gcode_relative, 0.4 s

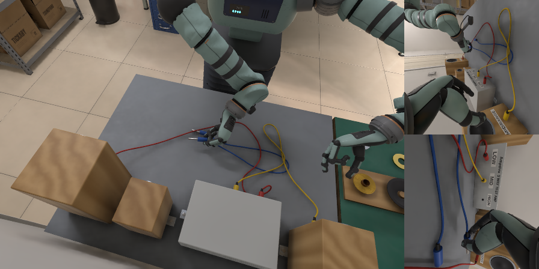R 567 -48 45, 11 -70 -71, 99 15 0, 2, tips 12 29 104, 13 50 106, 5 37 59. L 637 281 156, 71 -2 -71, 3 100 0, 26, tips 13 -13 105, 13 -66 105, 6 -37 62. Base. Camera 897 -2 635, -50 -9 -86, -23 97 3

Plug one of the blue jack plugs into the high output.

T1 G91 G1 X14.1 Y17.2 Z23.3 A0.1 B0.0 C22.5 S0.6
T1 M100 (thumb) 0.1 0.2 0.5
T1 M100 (middle) 0.1 0.1 -2.9
T2 G91 G1 X0.0 Y0.0 Z0.0 A0.0 B0.0 C0.0 S25.7
